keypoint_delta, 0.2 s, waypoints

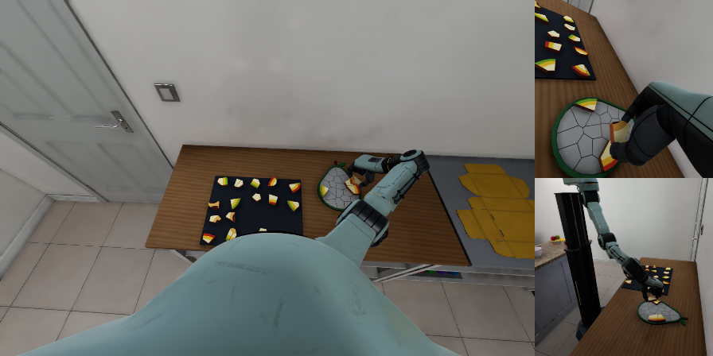R 398 779 509, 0 100 0, -62 0 79, 26, tips 19 25 149, 19 86 150, 8 54 76, -14 52 67. Base. Camera 1762, 0 83 55, 100 0 0

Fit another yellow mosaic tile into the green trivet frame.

R500505500491500512510500488t501514497i502487497m500500500r500500500 B500500500
